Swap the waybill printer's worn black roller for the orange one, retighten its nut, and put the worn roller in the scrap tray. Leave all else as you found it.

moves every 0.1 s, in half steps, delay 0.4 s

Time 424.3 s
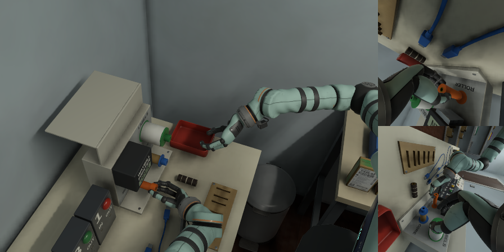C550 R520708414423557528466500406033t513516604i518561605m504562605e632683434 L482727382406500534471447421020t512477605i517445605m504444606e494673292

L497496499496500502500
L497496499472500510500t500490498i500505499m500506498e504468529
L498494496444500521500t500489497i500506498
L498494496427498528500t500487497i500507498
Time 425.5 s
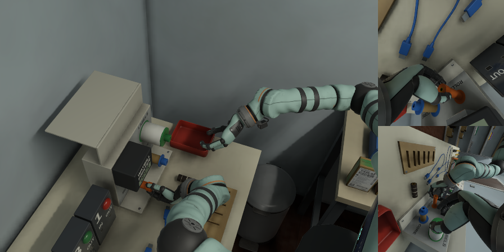C550 R520708414423557528466500406033t513516604i518561605m504562605e632683434 L480726382406500535497400492019t513477604i518446605m504444606e504657314

hold
Lt499491498i499505499m500505498
Lt500497499i500502499m500502499
Lt500501500i500499500m500499500
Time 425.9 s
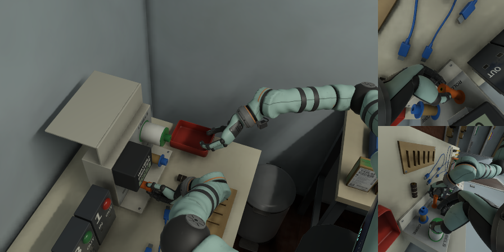C550 R520708414423557528466500406033t513516604i518561605m504562605e632683434 L480726382406500535497400494019t513477604i518446605m504444606e505656314

Lt500501500i500499500m500499500
Lt500502500i500498500m500498500
Lt500502500i500498500m500497500
Lt500504500i500496500m500496500
Li500496500
Li500498500m500497500
Li500499500
L502496499504500498500t499501500i500499501m500499500
L509494516515500495500
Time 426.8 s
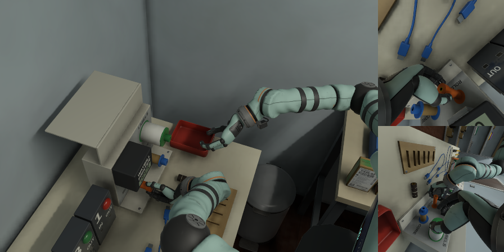C550 R520708414423557528466500406033t513516604i518561605m504562605e632683434 L480726382406500535498400494028t513481604i518441605m504440605e505656314

L515488528528500490500
L513474518530500489500
L502466495525500491500
L483488453515500495500
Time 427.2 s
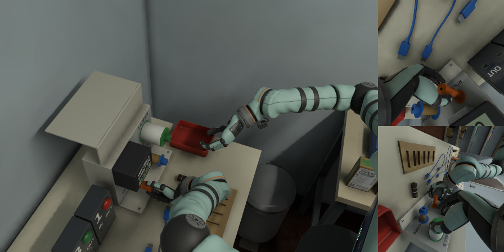C550 R520708414423557528466500406033t513516604i518561605m504562605e632683434 L480726383406500534497400491032t513483604i518439605m504438606e505657314

L471518425
L479542448i501509499
L497550493498500501500i500506499m501508498
L521522546i500501499m500503499e537526547
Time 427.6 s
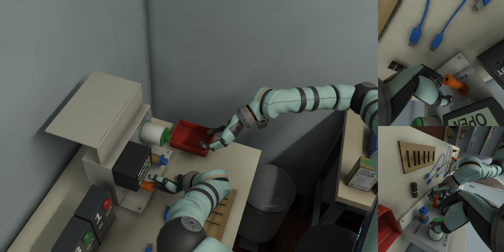C550 R520708414423557528466500406033t513516604i518561605m504562605e632683434 L482721385406500534490405471034t513483604i517434606m504438606e500655309

L531482574
L521450546i500499500
L502442499t492492499
L481472447t498497500
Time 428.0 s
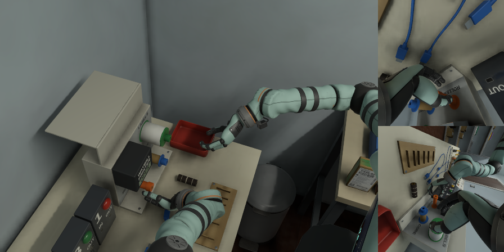C550 R519708413423557528466500406033t513516604i518561605m504562605e632683434 L479731379406500534489405471032t512483604i518439605m503438605e501661309

L471512421
L477542444
L497550493i500505500
L521522546e538530546
